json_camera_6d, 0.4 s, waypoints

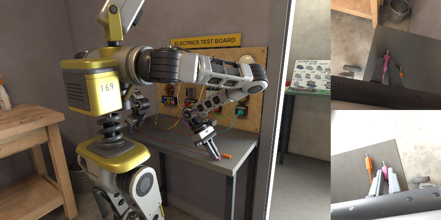R 211 192 850, 48 87 -11, -63 26 -73, 13. L -202 116 1169, -40 70 58, 62 -26 74, 13. Base. Camera 461, -5 -95 -29
{"right": {"position": [0.211, 0.192, 0.850], "rotation": [0.606, -0.420, -0.676, -0.632, 0.263, -0.729], "gripper": 0.013}, "left": {"position": [-0.202, 0.116, 1.169], "rotation": [-0.672, -0.662, 0.331, 0.620, -0.259, 0.740], "gripper": 0.013}, "base": [0.000, 0.000, 0.000]}

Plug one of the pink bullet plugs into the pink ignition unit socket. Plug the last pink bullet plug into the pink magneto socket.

{"right": {"position": [0.208, 0.183, 0.853], "rotation": [0.615, -0.427, -0.663, -0.611, 0.274, -0.743], "gripper": 0.000}, "left": {"position": [-0.200, 0.109, 1.170], "rotation": [-0.658, -0.670, 0.345, 0.641, -0.256, 0.724], "gripper": 0.000}, "base": [0.000, 0.000, 0.000]}
